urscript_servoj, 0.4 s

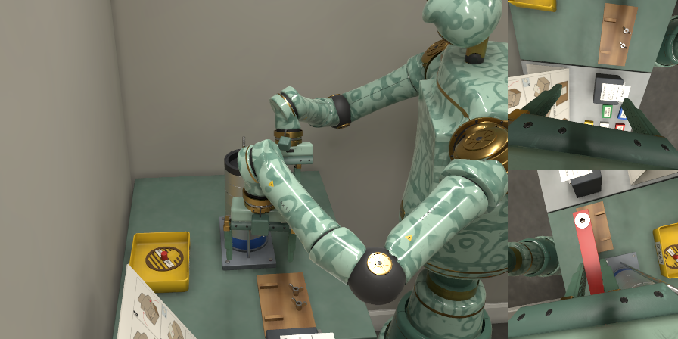R joints 57 16 -54 103 110 -125 13, 421 -2 238, -6 34 -94, 98 19 1, 25. L joints 65 48 -52 106 127 -139 15, 463 272 268, 0 0 -100, -100 -7 0, 110. Torso joints 371. Base. Camera 372 1229 1043, 9 -85 -52, -99 -11 1
servoj([1.0024, 0.2770, -0.9348, 1.8001, 1.9258, -2.1733, 0.2239]) # right
rq_move(196) # right
servoj([1.1361, 0.8426, -0.9076, 1.8478, 2.2178, -2.4219, 0.2693]) # left
rq_move(0) # left
set_torso([0.371])
set_base([0.000, 0.000, 0.0000])

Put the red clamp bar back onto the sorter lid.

servoj([1.0386, 0.3158, -0.9313, 1.8236, 1.9879, -2.1842, 0.2419]) # right
rq_move(219) # right
set_base([0.000, 0.000, -0.0003])
